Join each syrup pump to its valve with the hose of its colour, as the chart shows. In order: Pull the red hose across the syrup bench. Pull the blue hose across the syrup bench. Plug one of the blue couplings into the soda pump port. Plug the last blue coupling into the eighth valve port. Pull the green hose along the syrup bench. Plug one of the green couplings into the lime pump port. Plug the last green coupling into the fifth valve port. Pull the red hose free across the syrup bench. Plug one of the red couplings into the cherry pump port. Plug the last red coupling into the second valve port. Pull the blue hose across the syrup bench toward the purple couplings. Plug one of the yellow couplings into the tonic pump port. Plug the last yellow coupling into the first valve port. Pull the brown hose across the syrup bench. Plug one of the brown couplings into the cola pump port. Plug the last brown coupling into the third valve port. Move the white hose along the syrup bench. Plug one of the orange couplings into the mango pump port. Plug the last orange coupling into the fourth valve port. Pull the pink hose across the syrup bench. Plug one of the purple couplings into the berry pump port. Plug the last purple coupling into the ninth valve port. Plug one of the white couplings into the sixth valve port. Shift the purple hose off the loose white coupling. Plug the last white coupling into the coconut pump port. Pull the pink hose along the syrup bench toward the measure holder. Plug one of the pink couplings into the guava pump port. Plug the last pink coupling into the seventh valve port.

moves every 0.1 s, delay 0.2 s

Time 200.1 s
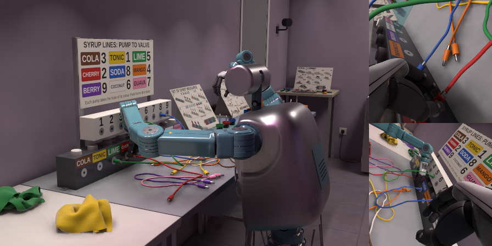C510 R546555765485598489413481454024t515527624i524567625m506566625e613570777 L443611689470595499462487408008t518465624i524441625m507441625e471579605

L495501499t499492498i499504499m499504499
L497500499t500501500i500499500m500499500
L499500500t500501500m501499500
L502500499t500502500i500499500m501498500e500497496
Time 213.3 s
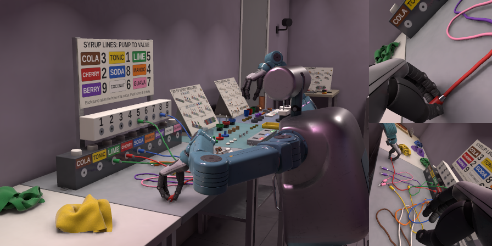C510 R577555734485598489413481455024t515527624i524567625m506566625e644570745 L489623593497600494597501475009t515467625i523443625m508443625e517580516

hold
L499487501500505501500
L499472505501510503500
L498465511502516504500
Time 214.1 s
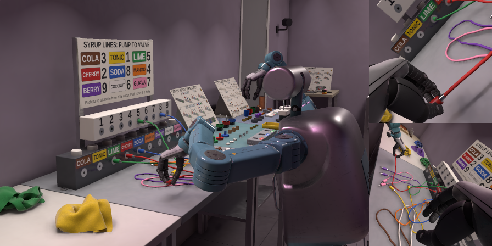C510 R577555734485598489413481455024t515527624i524567625m506566625e644570745 L487608600488599498584509447009t515467625i524443625m507442625e518577516

L495477523504524504500
L495478522505524504500
L495479522505523503500
L495480522505523503500e494496508
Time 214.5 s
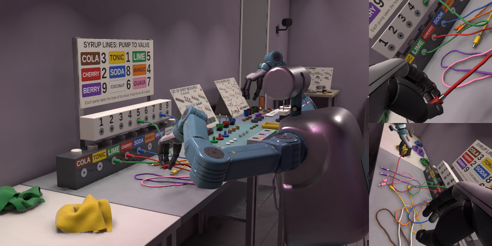C510 R577555734485598489413481455024t515527624i524567625m506566625e644570745 L485597610484598509560517422009t515467625i524443625m507442625e516575518

L495481523505523503500
L495483521505521502500
L497486517505518501500
L498492510503511501500
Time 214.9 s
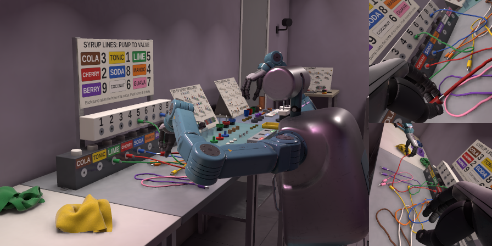C510 R577555734485598489413481455024t515527624i524567625m506566625e643571745 L483589620485597521531524408009t515467625i524443625m507442625e513574522

hold
hold
hold
hold
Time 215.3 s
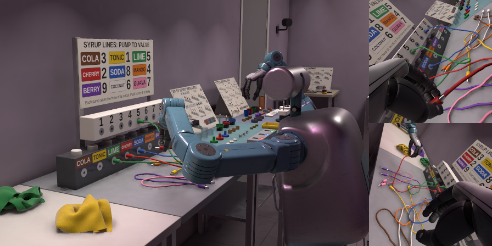C510 R577555734485598489413481455024t515527624i524567625m506566625e643571745 L482587623487596525522527406009t515467625i524443625m507442625e511575525

hold
hold
L500501499
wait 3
B504500500
B515500500
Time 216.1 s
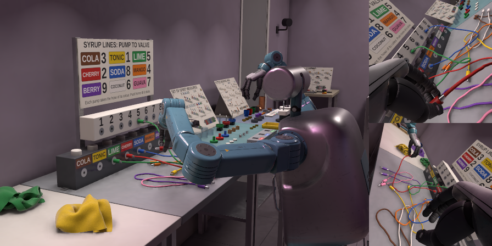C510 R577555734485598489413481455024t515527624i524567625m506566625e643571745 L482587623487596525522527406009t515467625i524443625m507442625e511575524

B530500500
B544500500
B552500499
B555500499
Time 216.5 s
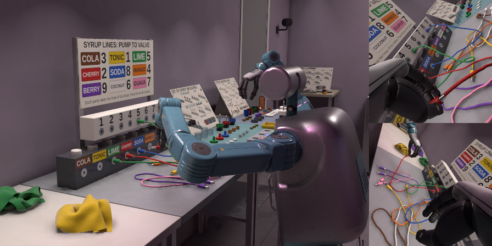C510 R569555738484598489413481455024t515527624i524567625m506566625e633571751 L474587626486596525522527406009t515467625i524443625m507442625e501575530

B554500500
B547500500
B535500500
Lt505468486m498515492 B520500500
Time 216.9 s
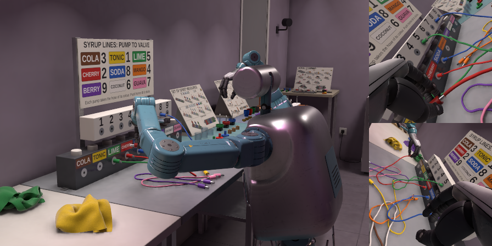C510 R547555749485598489413481455024t515527624i524567625m506566625e612571761 L452587638487596524522527406009t515467625i524443625m507442625e480575540

hold
hold
hold
hold
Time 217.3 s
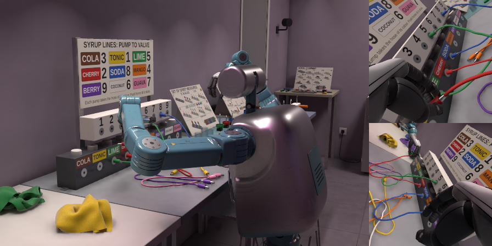C510 R540555752485598489413481455024t515527624i524567625m506566625e607570764 L446587641487596524522527406009t515467625i523443625m506443625e475575543

hold
hold
hold
L499496505501505500500
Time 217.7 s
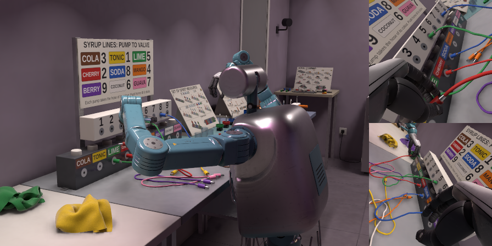C510 R541555752485598489413481455024t515527624i524567625m506566625e608571763 L446587641487596525522527406009t515467625i523443625m506443625e475575543

L498492511503511500500
L497489515504514500500
L497488517504516500500
L497488518504517500500
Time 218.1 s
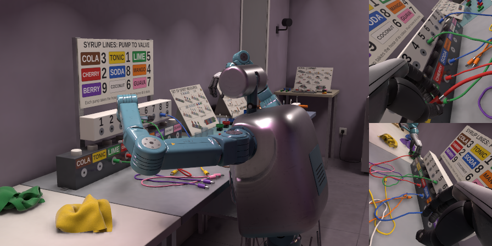C510 R541555752485598489413481455024t515527624i524567625m506566625e607571764 L446584645490595529509530405009t515467625i523443625m506443625e473575547

L497488519504517500500
L496488519504517500500
L495489520504517499500
L494490520504517499500
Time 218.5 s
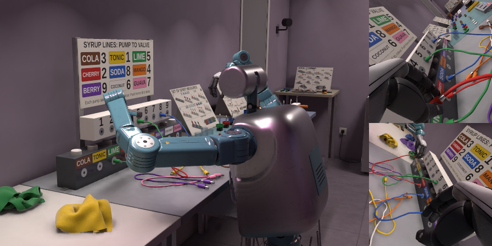C510 R541555752485598489413481455024t515527624i524567625m506566625e607571764 L444579653499593536485536408009t515467625i523443625m506443625e468576558

L493491520503517499500
L491492517503515499500
L490495514503512499500
L493498508502507499500
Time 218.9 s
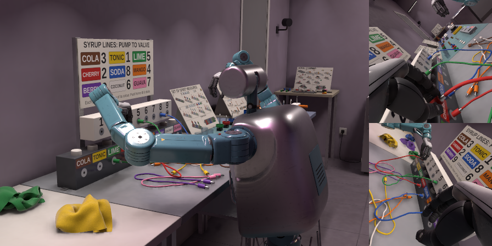C510 R541555752485598489413481455024t515527624i524567625m506566625e607571764 L442575662510591540464541416009t515467625i523443625m506443625e464575575

hold
hold
hold
hold
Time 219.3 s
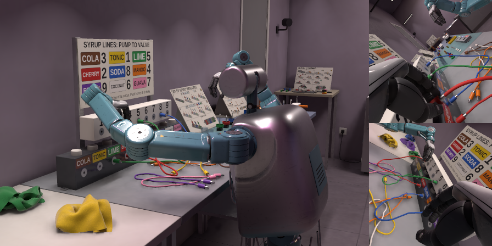C510 R541555752485598489413481455024t515527624i524567625m506566625e607571764 L440574664513590541459543419009t515467625i523443625m506443625e464574581

hold
hold
hold
hold
hold
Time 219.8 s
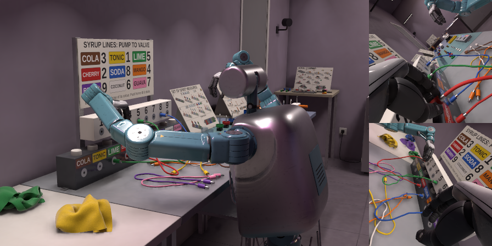C510 R541555752485598489413481455024t515527624i524567625m506566625e607571764 L440574664513590541459543419009t515467625i523443625m506443625e464574581

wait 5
L494506498499501499500
L489511496499502498500
L488509498
L490504501499501500500
L493501503
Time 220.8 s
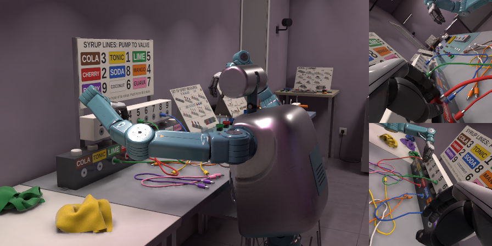C510 R541555752485598489413481455024t515527624i524567625m506566625e607571764 L437577663515590540459543420009t515467625i523443625m506443625e464574584

L495500503
L496500502
L496500502
hold
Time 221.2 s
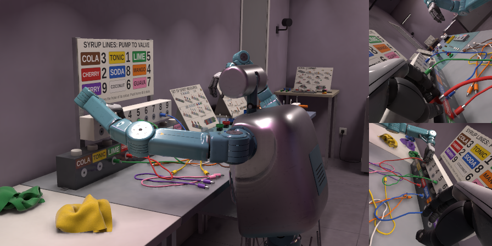C510 R541555752485598489413481455024t515527624i524567625m506566625e607571764 L434578664515591539458542419009t515467625i523443625m506443625e465572588

hold
Lt503469486i497516493m499514493
hold
hold
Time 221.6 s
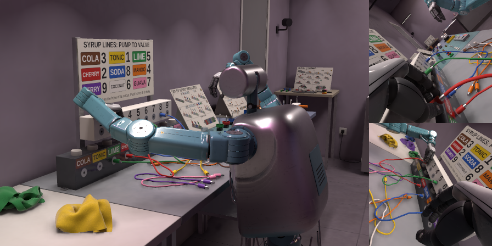C510 R541555752485598489413481455024t515527624i524567625m506566625e607571764 L434578664515591539458542420009t515467625i523442626m506443625e465572589

L498500500501500501500
L497500501502500502500
L496500502502499503500
L495500502501499503500
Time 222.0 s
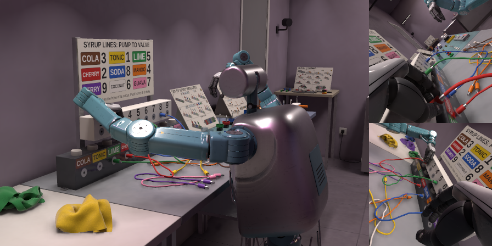C510 R541555752485598489413481455024t515527624i524567625m506566625e607571764 L433578664514590540457542420009t515467624i523442625m506443625e465572588

L494500502
L494500502
L493501502
L493501502t501470487i497517493
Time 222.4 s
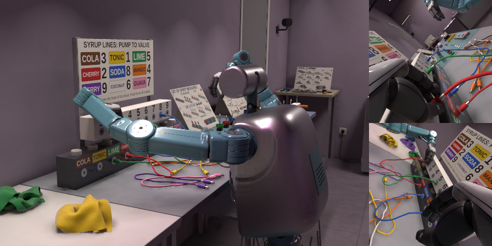C510 R541555752485598489413481455024t515527624i524567625m506566625e607571764 L432578665512590541456542420009t516467624i523442626m506443625e465571589

L493501502
hold
hold
hold
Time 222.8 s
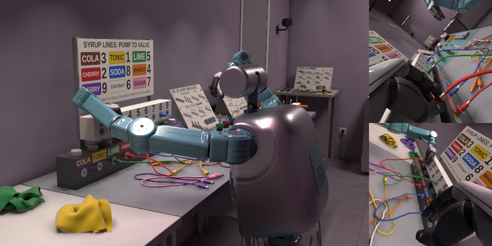C510 R541555752485598489413481455024t515527624i524567625m506566625e607571764 L431578665512590541456542420009t517466624i524442626m507443625e465570591

L494502501501498501500
L493502501501498502500t498470487
L492502501501498502500
L491502501
Lt501468486i497516493
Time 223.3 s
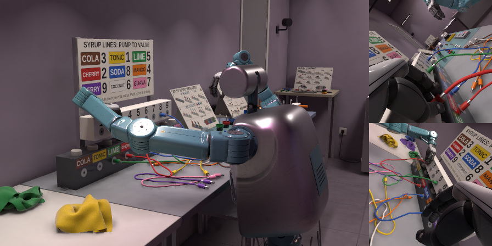C510 R541555752485598489413481455024t515527624i524567625m506566625e607571764 L431578665511590542456542420009t518466624i524442626m507442625e465571590

L494502500
hold
hold
hold
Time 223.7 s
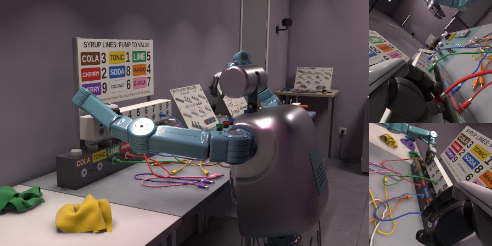C510 R541555752485598489413481455024t515527624i524567625m506566625e607571764 L430578665510590542456542421009t518466624i525441626m507442625e465570591

hold
hold
Rt500498500i500503501m500499499
Rt500488502i499514503m499488490
Rt500478502i496524502m499478473
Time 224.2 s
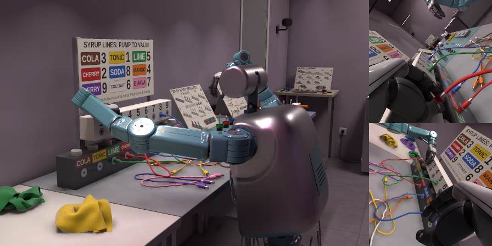C510 R541555752485598489413481455024t515527624i524567625m506566625e607571764 L430578665510590542456542421009t518465624i525441626m507442625e465570591

Rt500468499i495528499m500480460
Rt501474498i494522497m501491462
Rt500483497i495515496m501498480
Rt500491498m500499493
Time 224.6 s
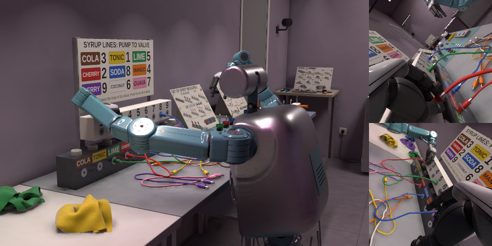C510 R541555752485598489413481455053t515501626i519595627m505543590e607571764 L430578665510590542456542421009t518465624i525441626m507442625e465570591

Rm500500496
hold
hold
hold
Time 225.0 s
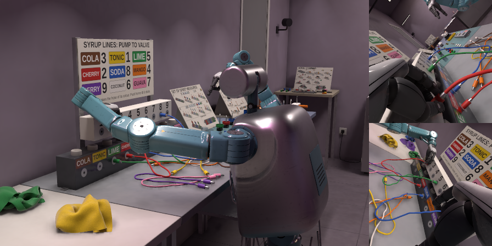C510 R541555752485598489413481455071t515488623i515605624m506543575e607571764 L430578665510590542456542421009t518465624i525441626m507442625e465570591

R493514497501498499500t500509502i500489502 L496502500t500483494i498510497m499509496
R487528493502496499500t500515501i500484500 L498501500t500498500i500501500m500501500
R482538491502493499500t500515499i500484496 L499501500t500501500i500499500m500499500
R481542489503491499500t500511495i500488489 L502499499t500501500i500499500m500499500
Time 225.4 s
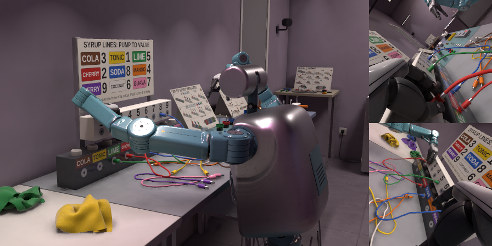C510 R539561751486598490414483452058t515496625i515595625m506543574e609572763 L430578665510590542456542420011t518467625i525440626m507441626e465571590

R481544489504489498500t500509490i501489484 L506490497t500501499i500498499m500498499e500495489
R482544488504488498500t501511484i501490487 L511480496t500502499i500497499m500498499
R482544488504488499500t501510487i501490494 L521478497499500501500t499506500i499494500m500493500
R481545489505488499500t501511492i501490499 L531486500498500501500t498505500
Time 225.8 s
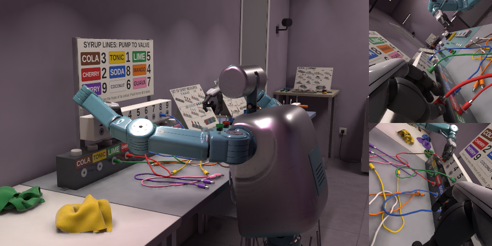C510 R531579746490599493422488439034t516511615i516577609m506543574e610576763 L433574664510590542457542420015t518469624i525438625m507439625e465569587

R480544489505487499500t500510497i501489500 L540499508496500501500t498503500m500496500
R481543488505487500500t501511499i501495500 L545511516496500502500i500499500
R482540489505488500500t501508500i501496500e485509502 L546519522496500502500
R484537490504489500500t501506500 L545521523496500501500t499500500e500506496
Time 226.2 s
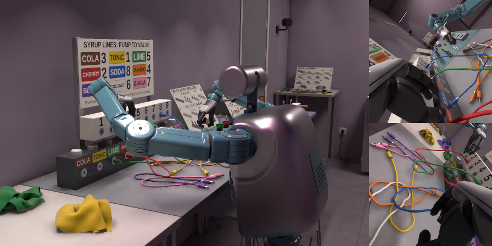C510 R523598741492600498435493424015t517524607i517566608m506543574e604581764 L448572667507593537456536418025t516473624i524433626m507433625e464572579

R488531492504491500500t499495500i500497499 L544522523495500501500
R493525495503494500500t499497499i500495498m500500498 L545521523495500502500
R497514498t500501500i500499500m500500501 L545521524496500502500
R499505499500499500500m500500501 L544521524496500502500
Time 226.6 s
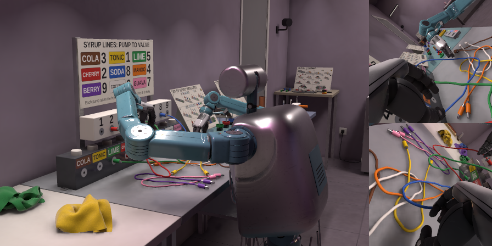C510 R518612738492600503446498416013t517526606i518563607m506543573e599585765 L468581677504595531455529415025t515473624i524433626m507433625e464573580

Ri500500501 L545521523496500502500
Rt500502499i500496499m500500499 L545520523496500502500e502494522
Rt500501500i499501500m500501500 L545520523496500501500e503492525
Rt500501500i500502500 L545519523496500501500
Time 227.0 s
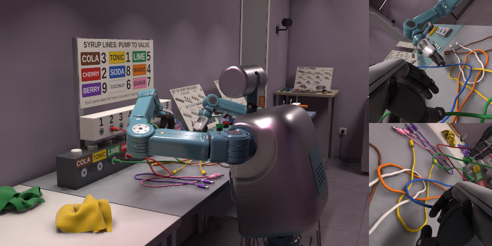C510 R517613738492600503447498415008t517530606i518562608m506543574e599585765 L486590687501597524455522414025t515473624i524433626m507433625e465572589

Rm500500501 L545520523496500502500
L545519523496500502500
L545518523496500502500
L545518523496500502500
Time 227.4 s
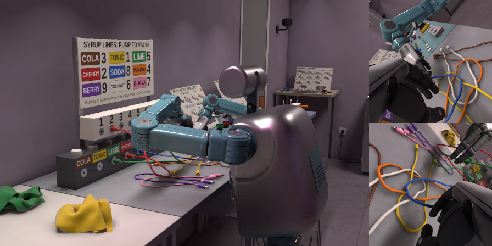C510 R517613738492600503447498416008t517531606i518563608m506543574e599585765 L506599697498598518455515412025t515473624i524433626m507433625e467569603

L545519523496500502500e519492540
L545519523496499502500
L542518521496499502500
L537517519496500502500
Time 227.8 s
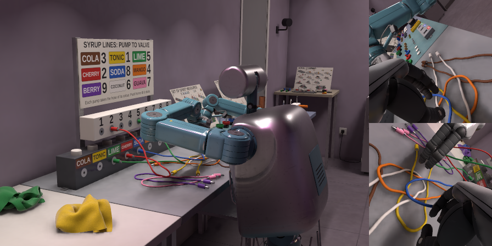C510 R517613738492600503447498416008t517531606i518564608m506543574e599585765 L525607707495599511455508411025t515473624i524433626m507433625e475566620

L529517515497500502500
L521517511497500501500
R500500500 L511511505
L503504501500500500500
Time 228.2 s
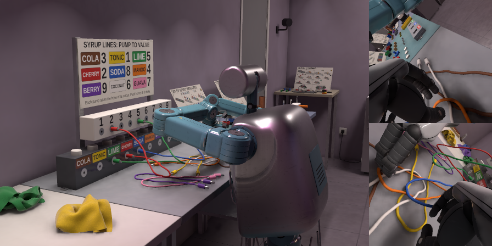C510 R517613738492600503446498416008t517531606i518564608m506543574e599585765 L538614713493600505455501411025t515473624i524433626m507433625e485567633

L500500500
hold
hold
hold
hold
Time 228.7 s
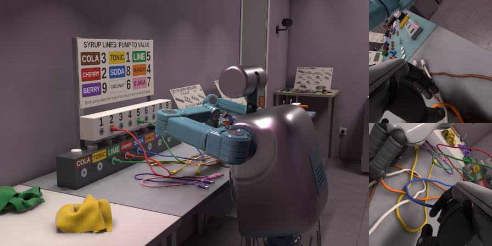C510 R517613738492600503446498416008t517531606i518564608m506543574e599585765 L539615714493600505455501411025t515473624i524433626m507433625e485568633

L500499500
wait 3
L500501500t500495500i500506500m500505500
L499503501
L499505501i500506500m500505500
L499506502t500496500i500506500m500505500
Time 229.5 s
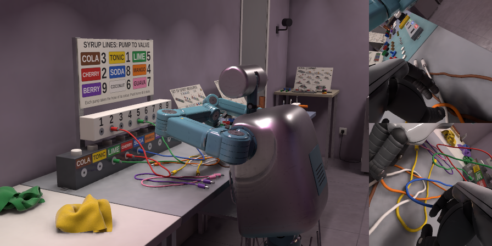C510 R517613738492600503446498416008t517531606i518564608m506543574e599585765 L539615714493600505455501411020t515471624i524436626m507436625e485568633

L499506502t500496500i500505500m500505500
L499506501t500496500m500505500
L500506501t500496500
L500505501t500497499i499502499m500502499
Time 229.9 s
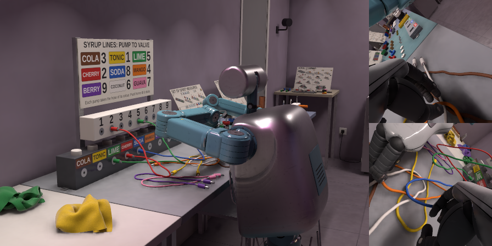C510 R517613738492600503446498416008t517531606i518564608m506543574e599585765 L538618714493600505455501411009t516466624i524443626m507442625e485569634

L500505501t500490497i499505498m499505498
L499506500t500499500i500501500m500501500
L499506500t500495498i500503499m500503499e500499500
L499506499t501492497i499504498m500504498
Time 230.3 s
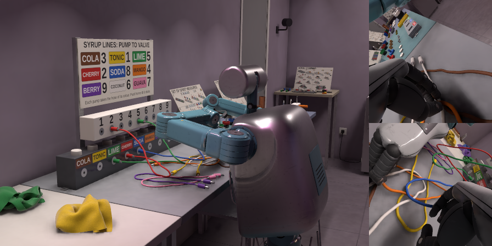C510 R517613738492600503446498416008t517531606i518564608m506543574e599585765 L538620715493600505455501411000t516459623i523447624m506446624e485571634

L500499500t500494498i499504499
Lm499503499
hold
L500501499m500502500
